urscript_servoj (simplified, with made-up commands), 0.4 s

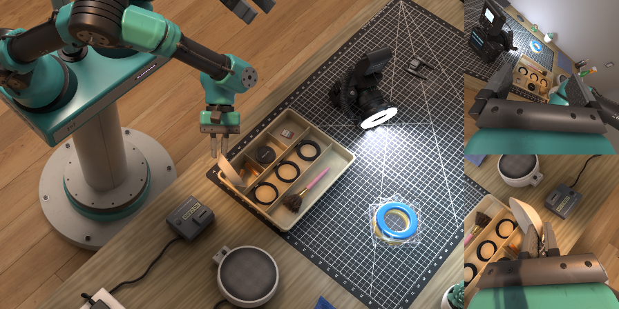R joints -33 47 98 100 -70 -58, 589 -12 127, 55 -57 -60, -68 -73 7, 13. L joints -21 -8 134 57 -34 142, 462 247 347, 96 6 -28, 18 -88 44, 94. Camera 1190 -674 1590, -34 40 -85, 72 69 4
right: servoj([-0.5729, 0.8161, 1.7035, 1.7495, -1.2266, -1.0099])
right: rq_move(220)
left: servoj([-0.3584, -0.1347, 2.3388, 0.9990, -0.6014, 2.4854])
left: rq_move(0)

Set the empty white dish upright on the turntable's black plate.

right: servoj([-0.4712, 0.7547, 1.6703, 1.7786, -1.0506, -0.9141])
right: rq_move(230)
